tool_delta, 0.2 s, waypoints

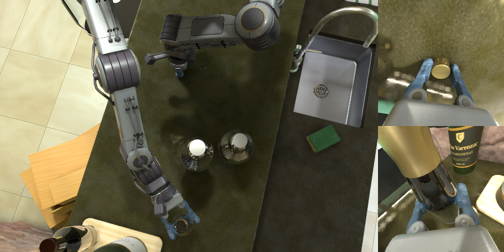R -25 956 -45, 51 35 -79, -84 0 -54, 58. L -41 1034 435, 0 100 1, 6 -1 100, 32. Base. Camera 1053, -1 97 23, 100 1 0

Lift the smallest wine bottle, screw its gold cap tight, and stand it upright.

R500500500500500500491 L500500500500500501469 B500500500
